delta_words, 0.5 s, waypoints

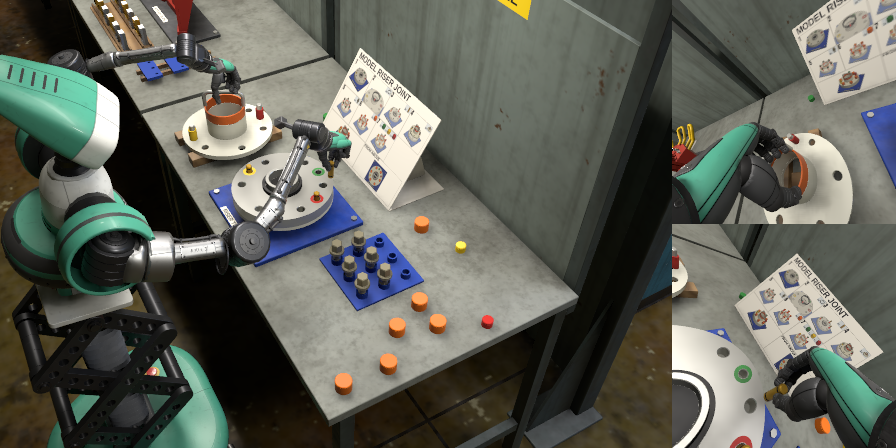R -20 1236 1495, 4 100 4, 53 -5 85, 7, tips 16 36 124, 24 58 125, 7 57 126, -10 43 56, -22 41 51. L -322 1181 1745, 1 100 1, -60 1 -80, 50, tips 15 -13 125, 21 -77 126, 3 -78 125, -12 -77 121, -28 -80 109. Base. Camera 2220, 0 70 72, 100 1 0

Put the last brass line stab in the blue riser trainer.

R left 36 down 6 away 47 ccw 1 close 7t500518494i498491497m499491495r500500500l501499501 L left 22 up 12 away 61 ccw 18 close 6t500496500i500500500m501502499r500500500l500501500 B500500500
